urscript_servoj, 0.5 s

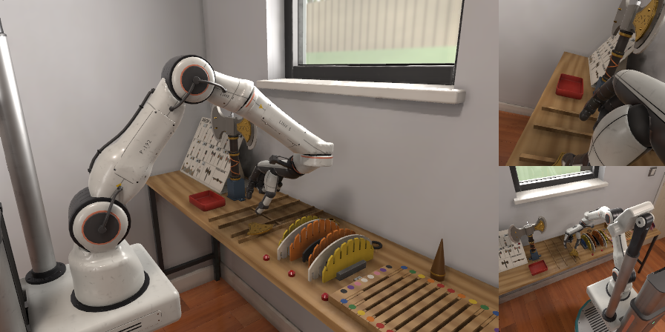R joints 7 33 95 -97 -97 106, 552 136 101, -33 30 -90, 20 95 25, 40, tips 22 24 177, 22 109 178, 9 61 105, -14 57 94, -30 56 84. Torso joints 369. Base. Camera -50 -785 555, 51 81 -29, 84 -55 -4
servoj([0.1252, 0.5685, 1.6653, -1.7008, -1.6903, 1.8474])
rq_move(180)
set_thumb([0.022, 0.024, 0.177])
set_index([0.022, 0.109, 0.178])
set_middle([0.009, 0.061, 0.105])
set_ring([-0.014, 0.057, 0.094])
set_little([-0.030, 0.056, 0.084])
set_torso([0.369])
set_base([0.000, 0.000, 0.0000])

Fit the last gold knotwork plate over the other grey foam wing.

servoj([0.0410, 0.5906, 1.5681, -1.9689, -1.6782, 1.9026])
set_index([0.022, 0.108, 0.178])
set_ring([-0.014, 0.057, 0.093])
set_base([0.000, 0.000, 0.0003])
